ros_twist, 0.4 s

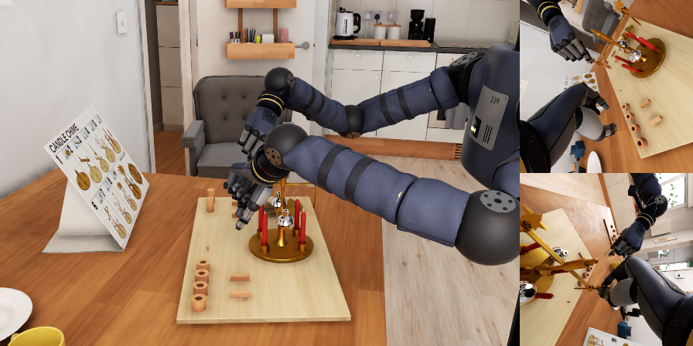R 618 -28 217, 48 13 -87, -13 99 8, 0, tips 17 40 124, 17 54 125, 6 45 63, -10 43 56, -22 42 51. L 626 160 185, 43 -2 -90, -9 99 -7, 19, tips 15 -23 125, 15 -70 126, 7 -43 74, -10 -40 66, -21 -39 60. Base. Camera 582 1019 592, 1 -94 -35, -100 -1 1

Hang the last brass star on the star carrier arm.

right_twist: {linear: {x: 0.001, y: 0.000, z: -0.022}, angular: {x: 0.00, y: 0.00, z: -0.02}}
right_gripper: {position: 0.000}
right_thumb: {thumb_x: 0.000, thumb_y: 0.000, thumb_z: 0.000}
right_index: {index_x: 0.000, index_y: 0.000, index_z: 0.000}
right_middle: {middle_x: 0.000, middle_y: 0.000, middle_z: 0.000}
right_ring: {ring_x: 0.000, ring_y: 0.000, ring_z: 0.000}
right_little: {little_x: 0.000, little_y: 0.000, little_z: 0.000}
left_twist: {linear: {x: 0.000, y: 0.000, z: 0.000}, angular: {x: 0.00, y: 0.00, z: 0.00}}
left_gripper: {position: 0.019}
left_thumb: {thumb_x: 0.000, thumb_y: 0.000, thumb_z: 0.000}
left_index: {index_x: 0.000, index_y: 0.000, index_z: 0.000}
left_middle: {middle_x: 0.000, middle_y: 0.000, middle_z: 0.000}
left_ring: {ring_x: 0.000, ring_y: 0.000, ring_z: 0.000}
left_little: {little_x: 0.000, little_y: 0.000, little_z: 0.000}
cmd_vel: {linear: {x: 0.000, y: 0.000}, angular: {z: 0.000}}
